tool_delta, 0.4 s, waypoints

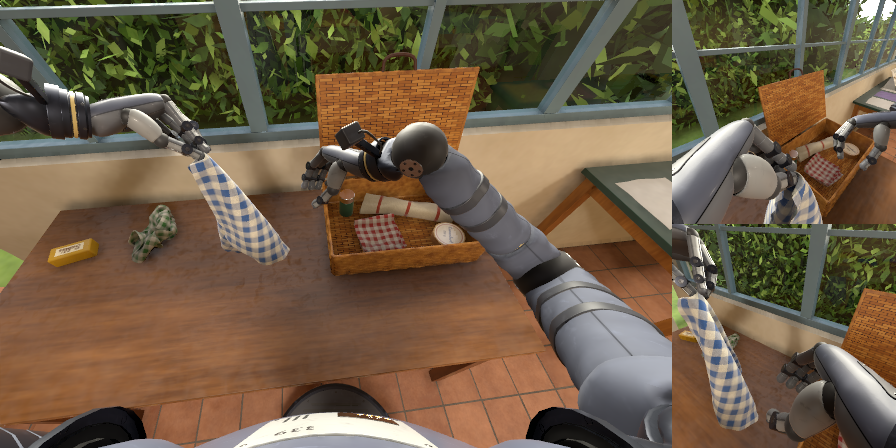R -45 354 355, -55 82 -15, -37 -9 93, 35, tips 15 22 124, 21 72 126, 4 72 126, -12 73 122, -28 74 109. L -232 263 365, 65 76 -8, -31 17 -94, 0, tips 15 -39 125, 22 -51 126, 4 -51 126, -12 -47 122, -28 -49 110. Base. Head 0 52. Camera 764, 0 79 62, 100 0 0

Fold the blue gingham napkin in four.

R489497525497511503501t500500500i500500500m500500500r500500500l500500500 L502505493500499500500t502479492i499512495m500506497r500499500l501499500 B500500500 E499500
